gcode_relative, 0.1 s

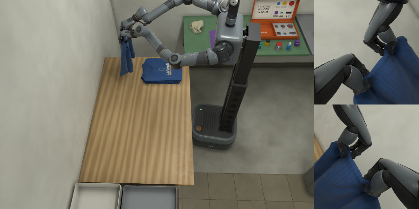R 834 -91 403, 38 8 -92, 75 55 36, 3, tips 14 33 124, 24 51 125, 6 53 124, -13 47 121. L 814 14 408, 39 7 -92, -90 23 -36, 3, tips 18 -31 123, 24 -51 125, 6 -51 125, -13 -49 121. Base. Camera 187 1486 1758, 15 -56 -81, -98 -20 -5

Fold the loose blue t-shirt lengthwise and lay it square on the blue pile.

T1 G91 G1 X4.8 Y1.0 Z-4.2 A0.0 B0.0 C0.0 S0.0
T2 G91 G1 X5.1 Y1.2 Z-4.2 A0.0 B0.0 C0.0 S0.2
